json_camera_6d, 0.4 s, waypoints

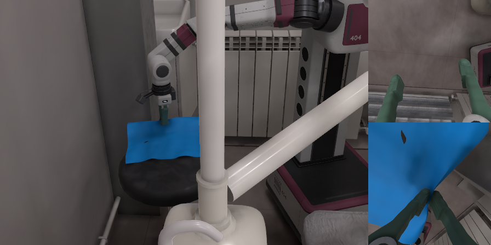R -72 -7 1642, 3 83 55, -27 -52 81, 1. L 1228 -116 1418, 4 85 52, -97 16 -18, 100. Camera 1446, -4 -85 -52
{"right": {"position": [-0.072, -0.007, 1.642], "rotation": [-0.963, 0.175, -0.207, -0.269, -0.525, 0.808], "gripper": 0.001}, "left": {"position": [1.228, -0.116, 1.418], "rotation": [0.231, 0.502, -0.833, -0.972, 0.156, -0.175], "gripper": 0.100}}

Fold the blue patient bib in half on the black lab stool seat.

{"right": {"position": [-0.071, -0.003, 1.636], "rotation": [-0.963, 0.175, -0.207, -0.269, -0.525, 0.808], "gripper": 0.000}, "left": {"position": [1.228, -0.115, 1.418], "rotation": [0.231, 0.503, -0.833, -0.972, 0.156, -0.176], "gripper": 0.100}}
